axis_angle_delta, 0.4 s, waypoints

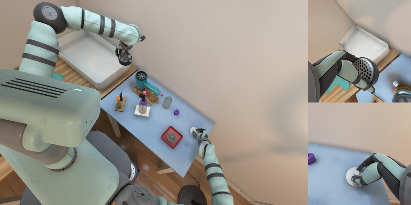R 562 -309 23, 17 55 -82, 95 -30 0, 9, tips 13 24 104, 13 54 105, 5 36 62. L 548 273 243, 0 -17 -99, 1 -99 17, 75, tips 12 8 104, 17 -81 107, 3 -79 106. Base. Camera 128 -180 835, 45 21 -87, 61 -78 13

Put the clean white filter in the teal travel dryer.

right position: 0.0 -0.1 0.0; rotation: -0.50 -0.63 -0.59 0.2; gripper: 0.0; thumb: 0.0 0.4 0.0; index: 0.1 -0.7 0.0; middle: 0.0 0.0 -0.1
left position: 0.0 0.0 0.0; rotation: -0.98 -0.19 0.08 0.1; gripper: 6.0; thumb: 0.1 -2.8 0.3; index: -0.1 1.3 0.2; middle: 0.0 1.2 0.0
base: 0.0 0.0 0.0
